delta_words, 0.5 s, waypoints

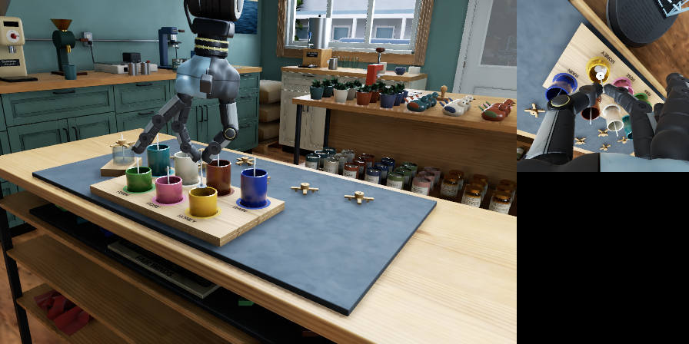R -102 208 725, -11 99 -1, -99 -11 -2, 0, tips 0 -12 176, 30 111 168, 0 10 178, -30 111 167. Camera 365, 1 32 95, 100 -3 0

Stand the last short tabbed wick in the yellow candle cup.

R right 2 down 12 tipaway 0t500502499i500500500m500496498r500500500
